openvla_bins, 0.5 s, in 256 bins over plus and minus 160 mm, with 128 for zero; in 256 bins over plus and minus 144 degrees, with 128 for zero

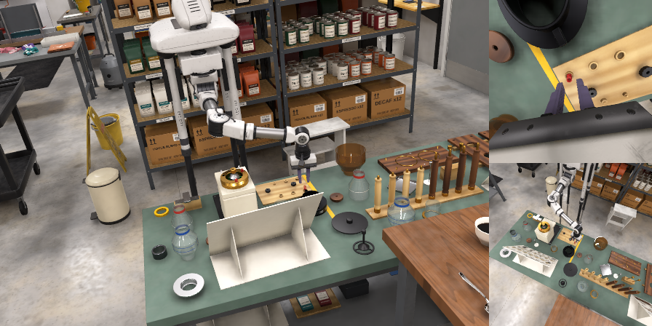R 271 76 1978, 11 86 49, -99 12 1, 24. Base. Camera 1117, -12 -87 -48

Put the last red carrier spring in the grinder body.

132 145 136 128 128 128 57 128 128 128
